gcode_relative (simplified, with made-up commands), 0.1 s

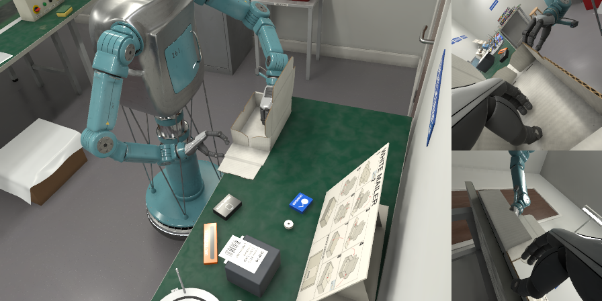R 338 -161 813, 93 14 -35, 23 54 81, 39, tips 15 20 124, 21 74 125, 4 74 125. L 446 40 818, 7 0 -100, -4 100 0, 35, tips 15 -22 125, 21 -72 125, 4 -72 126. Base. Camera 906 -1127 1880, -36 62 -69, 91 41 -10

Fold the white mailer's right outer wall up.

T1 G91 G1 X7.8 Y-0.3 Z0.0 A0.0 B0.0 C0.0 S39.2
T2 G91 G1 X0.0 Y0.0 Z0.0 A0.0 B0.0 C0.0 S36.5
